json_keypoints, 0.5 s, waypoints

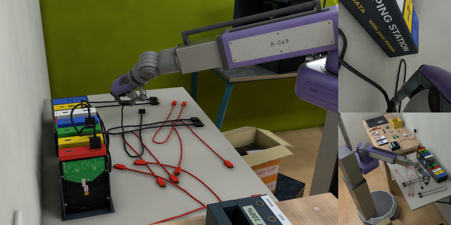R 406 -582 49, -39 -37 -84, 71 -71 -2, 4, tips 15 30 121, 16 66 123, 7 33 73, -8 29 66, -17 31 58. Base. Camera 992 511 604, -52 -74 -43, -82 57 2
{"arm": {"points": [452.7, -537.7, 149.9, 397.0, -573.9, 49.2, 414.1, -591.0, 48.8], "thumb": [14.7, 30.1, 121.2], "index": [15.8, 65.8, 122.8], "middle": [6.8, 32.7, 73.4], "ring": [-7.6, 29.3, 66.2], "little": [-16.8, 30.6, 58.5]}, "base": [0.0, 0.0, 0.000]}

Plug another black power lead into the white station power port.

{"arm": {"points": [461.2, -540.6, 186.1, 412.7, -572.0, 80.5, 427.1, -585.8, 79.8], "thumb": [15.6, 44.9, 117.3], "index": [17.6, 51.1, 119.6], "middle": [6.8, 32.7, 72.0], "ring": [-8.1, 29.2, 63.5], "little": [-16.3, 30.5, 58.5]}, "base": [-0.1, 0.1, 0.000]}
